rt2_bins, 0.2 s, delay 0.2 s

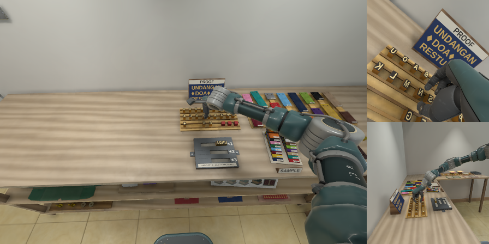R 650 -141 60, -1 1 -100, 100 0 -1, 13, tips 15 27 124, 15 67 126, 6 43 74, -10 41 66, -22 39 60. Base. Camera 131 -7 651, 62 -3 -78, -5 -100 0

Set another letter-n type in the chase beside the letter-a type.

0 130 128 126 128 128 128 220 128 128 128 128 128 128 128 128 128 128 128 128 128 128 128 128 128 128
